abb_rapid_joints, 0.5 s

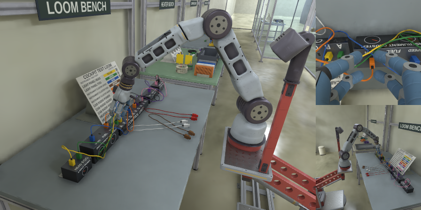R joints -20 28 97 -8 39 -63, 882 196 173, 28 1 -96, 3 100 1, 17, tips 18 -17 146, 18 16 146, -18 16 146, -18 -16 146. Torso joints 415. Base. Camera 421 1015 679, 27 -86 -44, -94 -33 4
MoveAbsJ [-20.1,28.4,97.0,-8.3,39.5,-62.6], vmax, fine, tool0;
g_MoveTo 16.6;
Set_thumb [18.4,-16.6,146.2];
Set_index [18.4,16.0,146.3];
Set_middle [-18.4,16.4,146.5];
Set_ring [-18.4,-16.3,146.1];
Set_torso [415.2];
Set_base [0.0,0.0,0.0];

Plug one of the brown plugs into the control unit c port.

MoveAbsJ [-14.8,24.6,98.5,4.1,61.3,-72.6], vmax, fine, tool0;
g_MoveTo 41.4;
Set_thumb [18.4,-28.6,146.2];
Set_index [18.4,28.9,146.3];
Set_middle [-18.4,29.3,146.5];
Set_ring [-18.4,-29.1,146.1];
